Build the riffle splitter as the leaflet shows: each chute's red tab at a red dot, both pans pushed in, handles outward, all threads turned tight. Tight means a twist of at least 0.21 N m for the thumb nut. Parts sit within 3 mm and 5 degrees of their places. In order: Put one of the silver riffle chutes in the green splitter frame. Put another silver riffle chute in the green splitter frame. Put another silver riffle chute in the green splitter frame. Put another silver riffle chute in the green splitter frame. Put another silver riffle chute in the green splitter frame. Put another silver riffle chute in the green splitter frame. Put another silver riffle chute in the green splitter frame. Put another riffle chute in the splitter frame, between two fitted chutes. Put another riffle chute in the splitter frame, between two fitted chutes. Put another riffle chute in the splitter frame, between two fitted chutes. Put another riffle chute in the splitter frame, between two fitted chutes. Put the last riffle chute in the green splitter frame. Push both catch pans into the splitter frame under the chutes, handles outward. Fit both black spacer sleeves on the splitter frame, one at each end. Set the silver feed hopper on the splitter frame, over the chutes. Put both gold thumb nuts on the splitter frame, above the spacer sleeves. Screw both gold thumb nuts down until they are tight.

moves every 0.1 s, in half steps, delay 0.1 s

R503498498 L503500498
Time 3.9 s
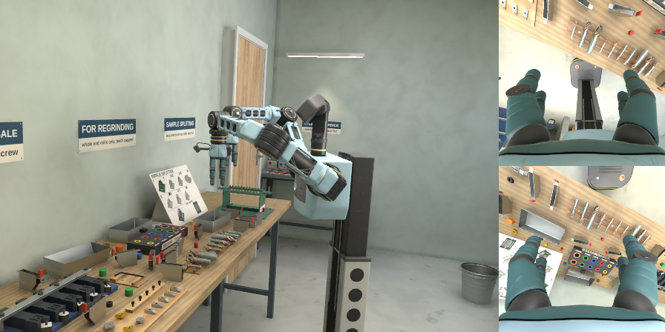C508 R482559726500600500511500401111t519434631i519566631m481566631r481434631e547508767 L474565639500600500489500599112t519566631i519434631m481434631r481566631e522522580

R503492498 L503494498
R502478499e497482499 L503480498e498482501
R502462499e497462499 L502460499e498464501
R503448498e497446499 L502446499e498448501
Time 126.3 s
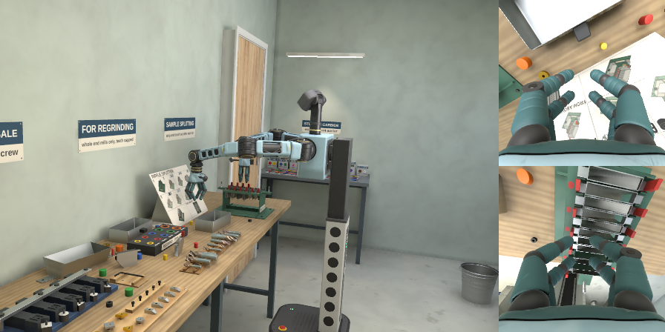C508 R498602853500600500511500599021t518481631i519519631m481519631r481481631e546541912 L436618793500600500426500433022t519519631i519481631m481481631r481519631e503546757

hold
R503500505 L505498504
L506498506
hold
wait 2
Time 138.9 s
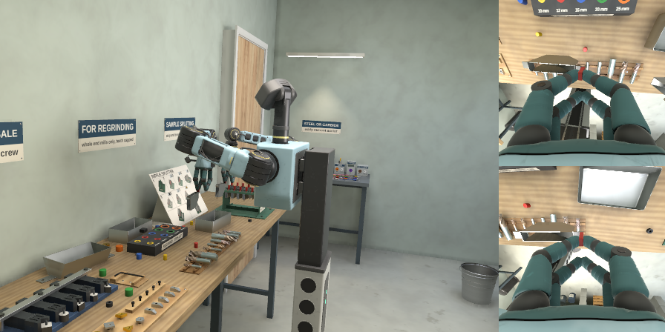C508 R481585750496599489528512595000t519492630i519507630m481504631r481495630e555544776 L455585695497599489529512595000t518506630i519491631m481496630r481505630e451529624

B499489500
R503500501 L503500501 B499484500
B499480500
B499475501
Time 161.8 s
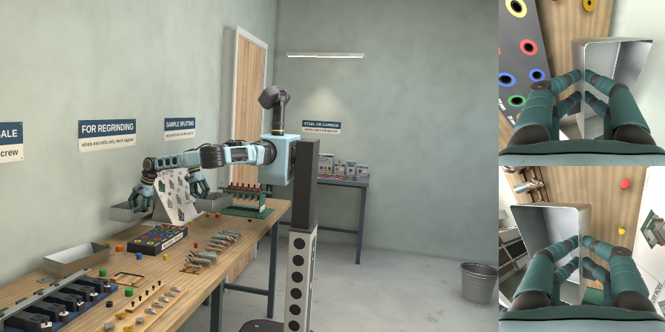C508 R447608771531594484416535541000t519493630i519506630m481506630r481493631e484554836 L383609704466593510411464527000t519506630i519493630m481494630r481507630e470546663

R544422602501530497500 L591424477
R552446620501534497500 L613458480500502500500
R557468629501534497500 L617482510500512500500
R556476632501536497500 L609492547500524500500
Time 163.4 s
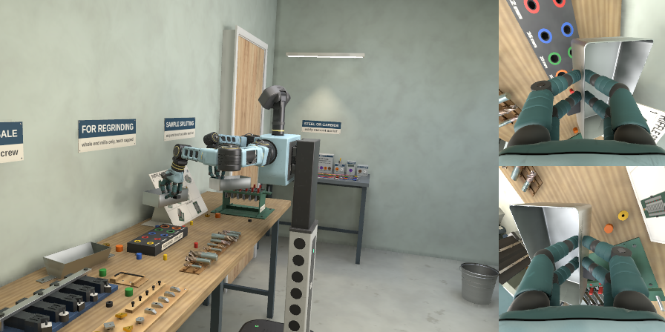C508 R464594812523593473439536571000t519494630i519506630m481506630r481493631e507550879 L414600716469593519420464547000t519506630i519493630m481494630r481507630e486547652

Rt500524485r500535473
hold
hold
R522492545499512498500e539492531 L526496540501514502500r500466474
R538486589499524498500e580488557 L550496577501528502500
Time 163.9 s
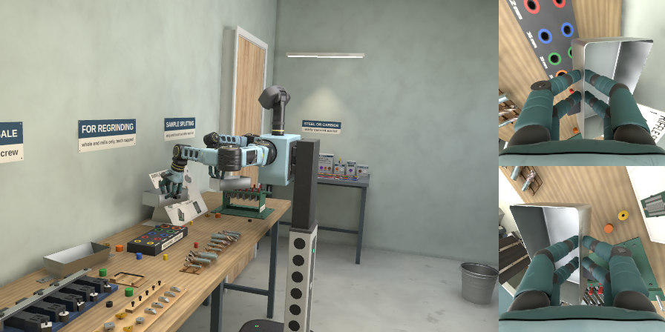C508 R464594812523593473439536571000t519493630i519506630m481506630r481493631e507550879 L414600716469593519420464547000t519506630i519493630m481494630r481507630e486547652

R554482624499532498500e565490548 L568494608501540502500e464486521
R558482635499536498500e624492564 L575492616500544500500
R558482635499536498500 L575494616502544499500
R556480632500536500500 L573496612502544499500
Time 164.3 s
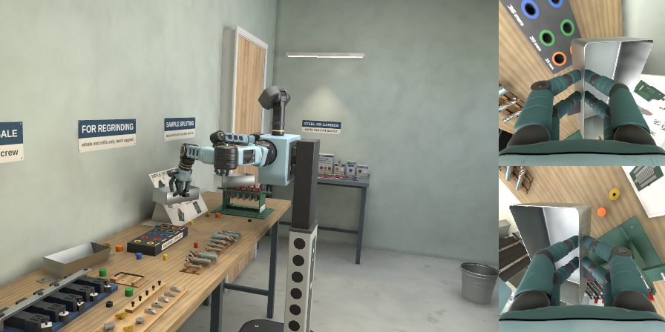C508 R470592829519593469451536579000t519494630i519506630m481506630r481493631e523548889 L423599732472593524430463562000t519506630i519493630m481494630r481507630e481545655

R555480630502536499500 L573496612502544499500
R557480629501536497500 L572496611503544501500
R558480631501536497500 L573496612503544501500e435476566
R558480631501536497500 L571498613502544499500
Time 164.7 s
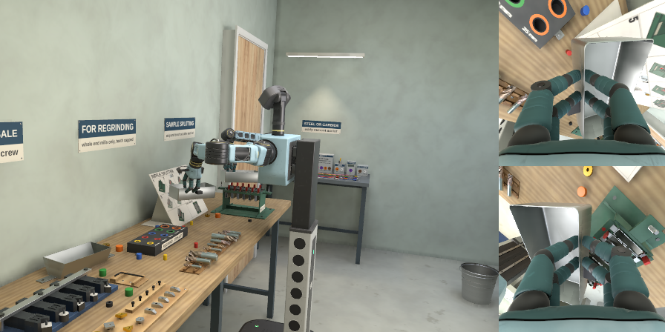C508 R479589851511593466469536588000t519494630i519506630m481506630r481493631e545547895 L435599751480593530448464578000t519506630i519493630m481494630r481507630e471542662

R557480633501536497500 L572496615502544499500
R556480632501536497500 L571496613503544498500
R556480632501536497500 L571496613503544498500
R557482629502536499500 L570496612503544498500
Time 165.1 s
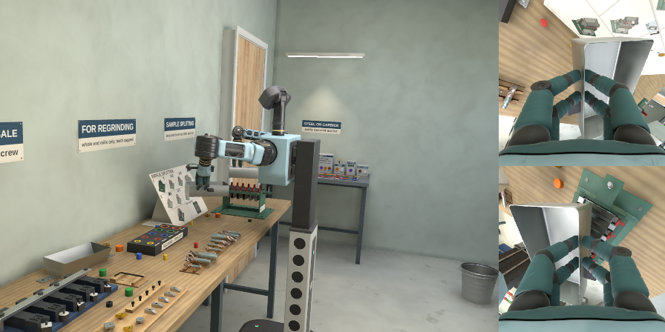C508 R488587874504593464489537592000t519493630i519506630m481506630r481493631e562546894 L447599771488593534470464589000t519506630i519493630m481494630r481507630e459539677

R556486627502536499500 L572496611503544501500e456490614
R555494625502536499500 L573496612503544501500e463492619
R551518614501534497500 L571496613504544500500e474494625
R543546597501530497500 L570498612503542498500e481504622
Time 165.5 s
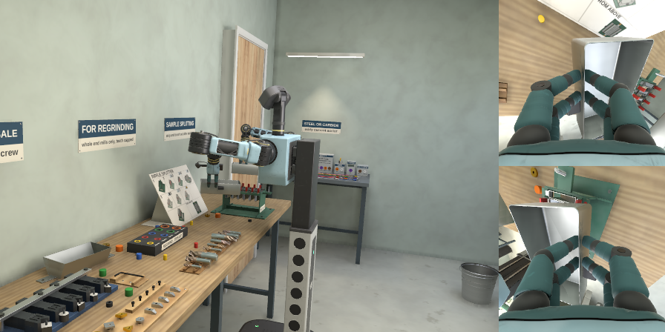C508 R498585899495593464511536592000t519494630i519506630m481506630r481493631e573545892 L461599793498593535497464593000t519506630i519493630m481494630r481507630e450536701

R531578568501524497500 L568508608503542498500e490514622
R521598539502516499500 L564520601503540498500t499477486r500465473
R512608516502510499500 L553548582503532498500
R506606503502508499500 L539570558504524500500
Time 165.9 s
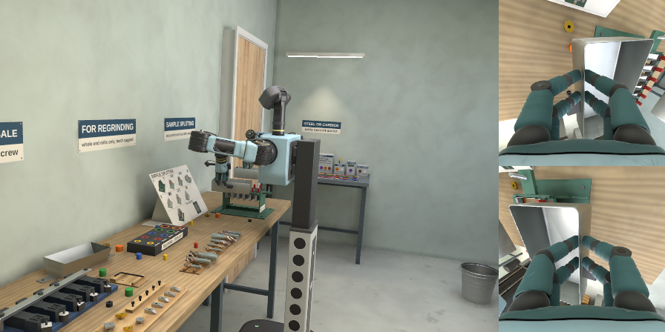C508 R503599910491593465523536590000t519494630i519506630m481506630r481493631e574546891 L472602812507593535519464591000t519506630i519493630m481494630r481507630e449540721

R503588498t500524486i500468477m500466475r500536472 L524572532
R502564496500504500500 L511556515
R502538496 L504534502502502499500
R502522496 L501520497
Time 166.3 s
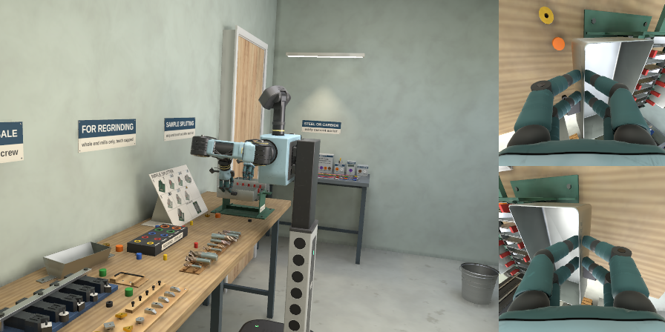C508 R503612911491593465526536590000t519494630i519507630m481506631r481493631e574547891 L476612818510593535527464589000t518506630i519493630m481493630r481506630e449545727

hold
hold
hold
hold
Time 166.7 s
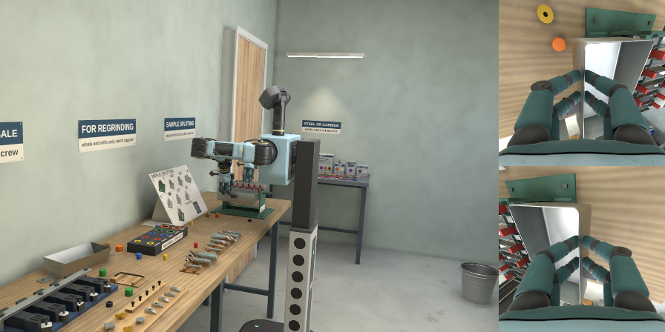C508 R503616911490593465527536589000t519494630i519507630m481506631r481493631e573547892 L476615819510593535527464589000t518506630i519493630m481493630r481506630e449546727

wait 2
R500494493 L501498495
R499494491
R499494491 L503498494
hold
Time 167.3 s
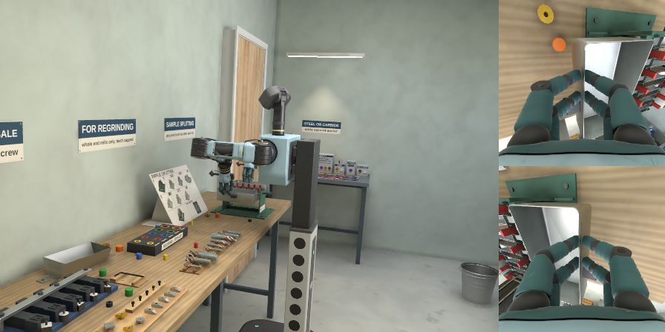C508 R503616910490593465526536590000t519494630i519507630m481506631r481493631e573547892 L476615818510593535527464589000t518506630i519493630m481493630r481506630e449546727

hold
hold
R501516495502500499500 L501516502498500497500
R500538488503498498500 L501538506496500498500
R497562479505498497500 L505564516495502499500
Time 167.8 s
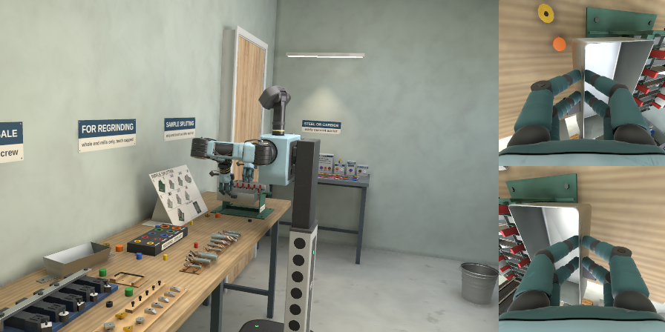C508 R503616910490593466526536590000t519494630i519507630m481506631r481493631e573547892 L476616818510593535527464589000t518506630i519493630m481494630r481506630e449547727

R494574471505498497500 L506576526495502499500
R491576461 L512578537
R489568451 L516568544
R486548441 L519550552
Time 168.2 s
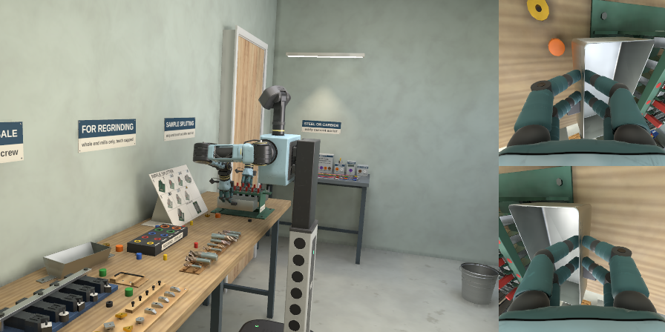C508 R502628906492595469526532591000t519494630i519507630m481506631r481493631e571548892 L477628823512594531527467590000t518506630i519493630m481493630r481506630e451553735

R485530435500500500500 L522532557501500502500
R483514436 L522516557
R486506441 L520508553
R489502453 L515502542
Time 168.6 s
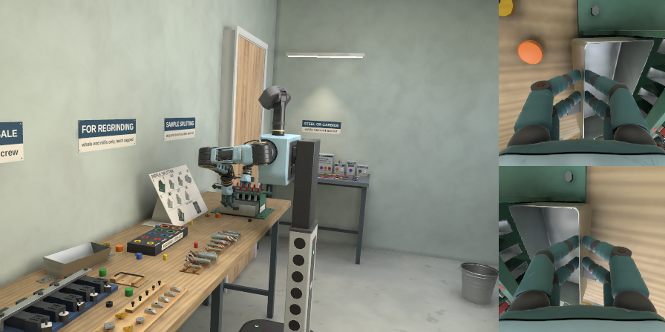C508 R499636896492595469526532591000t519494630i519507630m481506631r481493631e569549893 L480636832511595530528468591000t518506630i519493630m481493630r481506630e456559745

R493500465 L513500530t501477487m500531478r500465472
L507498517
R498498489
hold
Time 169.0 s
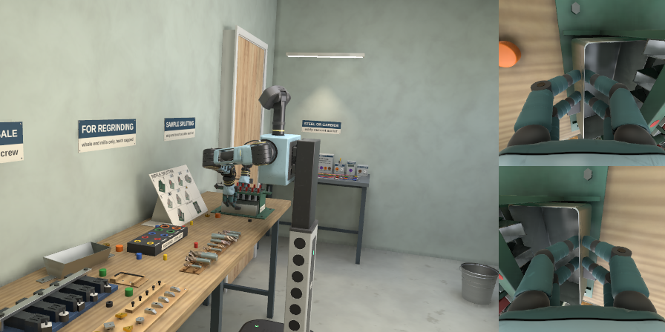C508 R497637890492595469526532591000t519494630i519507630m481506631r481493631e569549893 L482637839511595530528468591000t519506630i519493630m481493630r481506630e460561750

hold
hold
R502494496500500500500t500518490i500475484m500473482r500529480 Lt500482491i500525485m500525485r500472481
R502492496t500506497i500491496m500490495r500511495 L501492495502500499500t500494497i500509496m500509496r500489495
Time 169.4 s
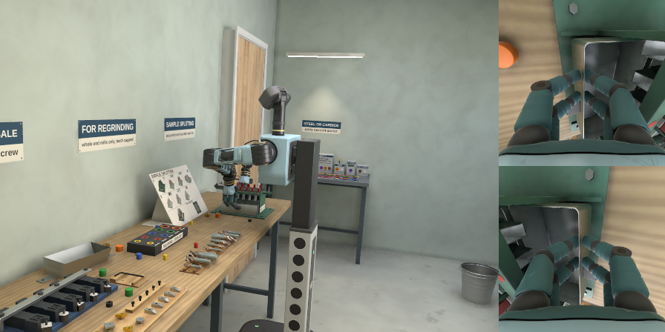C508 R497637890492595469526532591000t519494630i519507630m481506631r481493631e568550893 L482637839511595530528468590000t519506630i519493630m481493630r481506630e460561751

R503488498490500503500t500499500i500501500m500501500r500499500 L500488493511500496500t500501500i500499500m500499500r500501500
R504484502478500506500t500497500i500503500m500503500r500497500 L499484491522500494500t500503500i500497500m500497500r500503500
R503478505470500508500t500495500i500504500m500504500r500495500 L499478491529500490500t500505500i500496500m500495500r500504500
R504470507470500508500t500494500i500506500m500507500r500494499 L498470489532500491500t500507499i500493500m500493500r500506499
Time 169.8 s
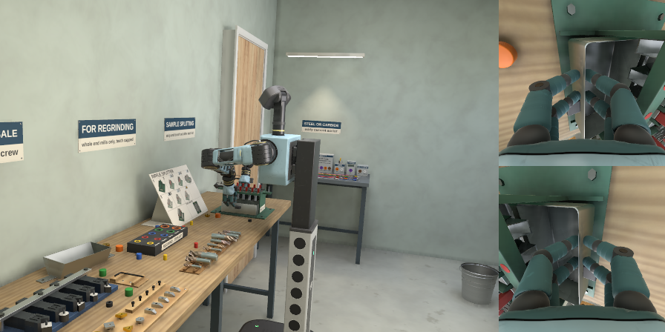C508 R497635890490592463525539589003t519490631i519510631m481509631r481490631e569549893 L482635839513592537527461588003t519509631i519489630m481490631r481510631e459561748

R505464513479500508500i500506500r500495500 L496464481t500506500r500505500
R510458524490500503500i500503500m500504500r500498500 L494460471i500498500m500497500
R515446545506500499500 L489448451494500501500
R520436558518500494500 L484436437481500504500i500501500
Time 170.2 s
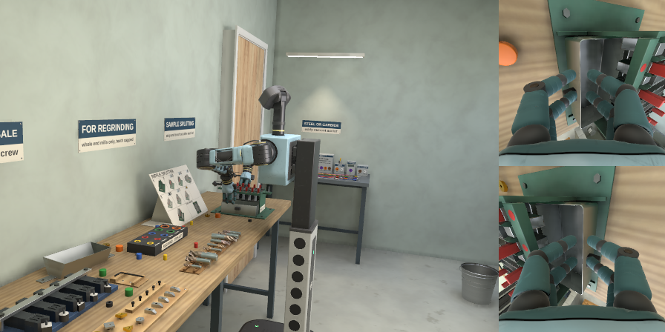C508 R498629893487587452524549584013t519485631i519515631m481515631r481485631e570549893 L481629836515587548525450583015t519515631i519484630m481485631r481514631e454560739

R516436546519500493500 L484432442481500504500
R509440527516500495500 L486440453488500503500
R500436516524500493500 L477462437492502502500
R495424519536502490500 L463484410492500502500
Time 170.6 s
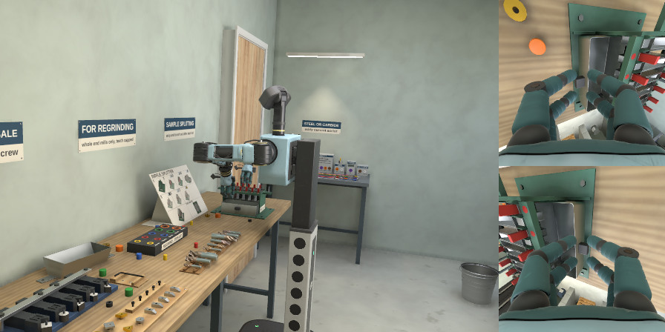C508 R500617901490592463525538589013t519485631i519515631m481515631r481485631e574546891 L477618825513591540526458587014t519515631i519485630m481485631r481515631e450551731

R492416526549502485500 L452498387490500503500
R491416528554502485500 L448504375489500502500
R491430524546502487500 L446506372489500502500e495484394
R493450520534502491500 L447508374489500502500e503486391
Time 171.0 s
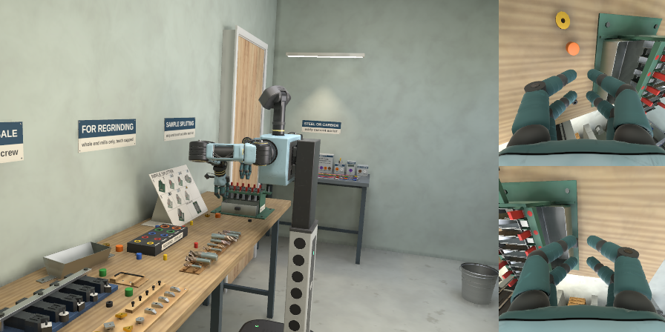C508 R499605906497599488528513595013t519485631i519515631m481515631r481485631e574545891 L469617808512593536527462589014t519515631i519485630m481485631r481515631e448549718

R497472511520500495500 L449508374490500503500e511488389
Re493498500 L449508374490500503500e519490391
L448508373490500503500
R501498497502500499500 L447508374489500502500
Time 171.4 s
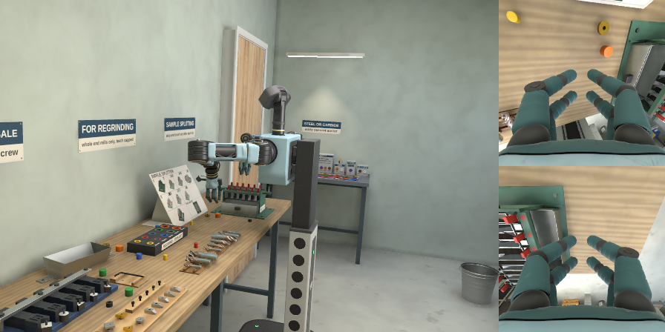C508 R498601909500600500528500596013t519485631i519515631m481515631r481485631e573544891 L460619787510594532527467590014t519515631i519485630m481485631r481515631e450547698

L447508374489500502500
L447508374489500502500
L447508374489500502500
L446508372490500503500
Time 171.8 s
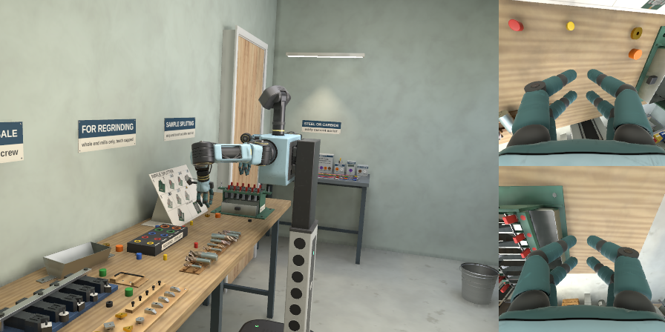C508 R498601909500600500528500596013t519485631i519515631m481515631r481485631e573545892 L451620766509596527527472592014t519515631i519485630m481485631r481515631e457546680

Re498502501 L446508372490500503500e557498427
L447508371490500503500e558498436
L447508374490500503500
L447508374489500502500
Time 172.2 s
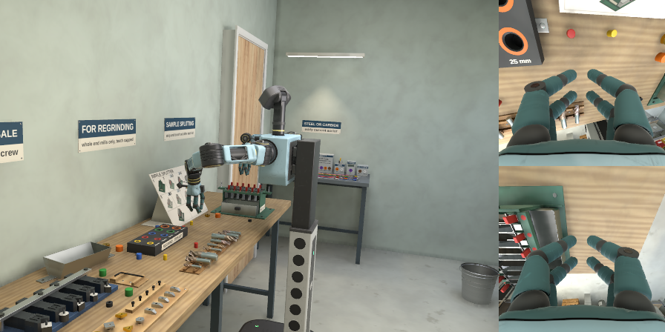C508 R498600908500600500528500596013t519485631i519515631m481515631r481485631e573545892 L442621744507597523528476593014t519515631i519485630m481485631r481515631e467546666

L447508374489500502500
L446508372488500503500
L446508372489500504500
L446508372490500503500
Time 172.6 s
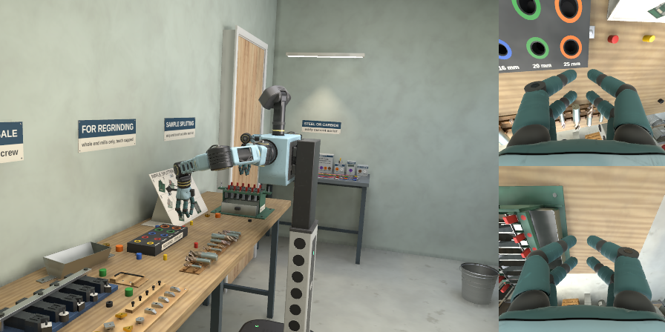C508 R498600908500600500528500596013t519485631i519515631m481515631r481485631e573545892 L432623723506598517528482594014t519515631i519485630m481485631r481515631e476548658

L447508374490500503500
L448508373490500503500
L447508374490500503500
L447506374490500503500
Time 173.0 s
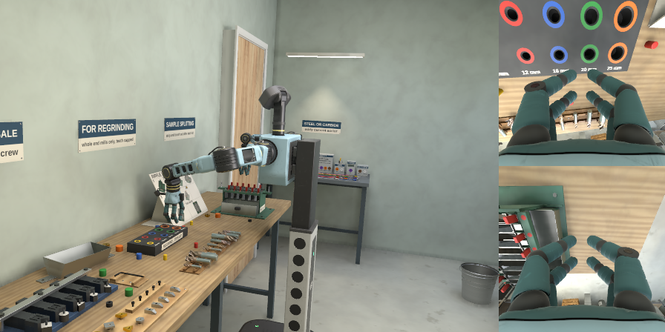C508 R498600908500600500528500596013t519485631i519515631m481515631r481485631e573545892 L422624699504599512528487595014t519515631i519485630m481485631r481515631e483549654

L447506374489500504500
L448508373489500504500
L446508372489500504500
L446508372490500503500e474496515
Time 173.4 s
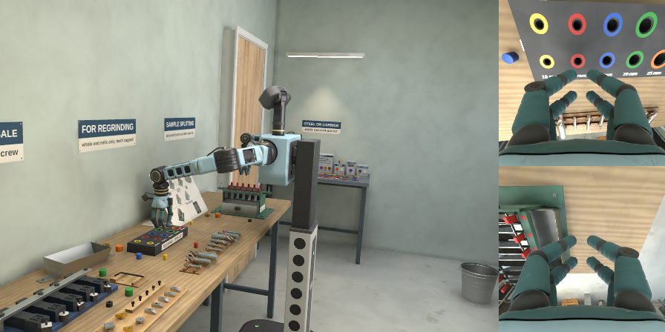C508 R498600908500600500528500596013t519485631i519515631m481515631r481485631e573545892 L414625681502600508529492595014t519515631i519485630m481485631r481515631e483549654

Re500506500 L447508374489500502500e465496523
L449506377490500503500e458498527
L455504396490500503500
L467502420490500503500
